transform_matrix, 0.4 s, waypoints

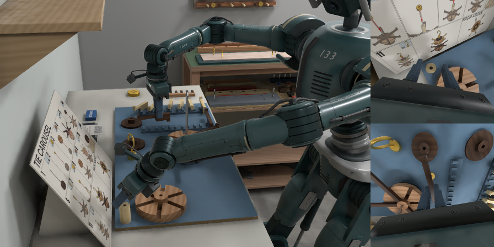R 519 -279 119, -2 -1 -100, 11 -99 0, 11. L 686 132 87, 43 -41 -80, -70 -72 -1, 48. Base. Camera 759 1068 756, -22 -87 -44, -97 24 1
right matrix: 0.994 0.111 -0.018 0.519 0.111 -0.994 -0.007 -0.279 -0.019 0.005 -1.000 0.119; gripper: 0.011
left matrix: 0.572 -0.698 0.430 0.686 -0.563 -0.716 -0.412 0.132 0.596 -0.007 -0.803 0.087; gripper: 0.048
base: 0.000 0.000 0.000

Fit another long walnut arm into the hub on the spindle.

right matrix: 0.940 -0.341 -0.023 0.509 -0.341 -0.940 0.008 -0.235 -0.024 0.000 -1.000 0.125; gripper: 0.000
left matrix: 0.573 -0.698 0.430 0.686 -0.563 -0.716 -0.412 0.132 0.596 -0.006 -0.803 0.087
